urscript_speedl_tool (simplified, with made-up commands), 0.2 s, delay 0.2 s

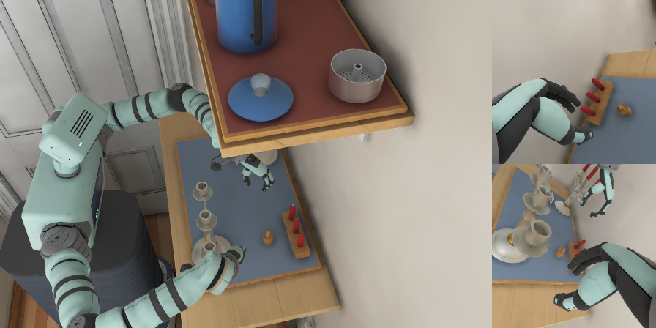R -59 1039 498, 0 100 0, 44 0 90, 41, tips 13 12 104, 20 66 105, 6 66 105. L 5 1037 760, -2 100 0, -95 -2 30, 36, tips 13 -15 105, 20 -64 105, 5 -64 105. Base. Camera 1273, -2 78 63, 100 3 0

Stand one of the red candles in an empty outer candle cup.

right: speedl(in_tool([-0.005, -0.001, 0.001, 0.00, 0.00, 0.00]), a=5)
right: rq_move(123)
right: set_thumb([0.000, 0.000, 0.000])
right: set_index([0.000, 0.000, 0.000])
right: set_middle([0.000, 0.000, 0.000])
left: speedl(in_tool([-0.055, -0.181, 0.138, 0.03, 0.02, -0.15]), a=5)
left: rq_move(142)
left: set_thumb([0.000, 0.000, 0.000])
left: set_index([0.000, 0.000, 0.000])
left: set_middle([0.000, 0.000, 0.000])
set_base([0.000, 0.000, 0.00])
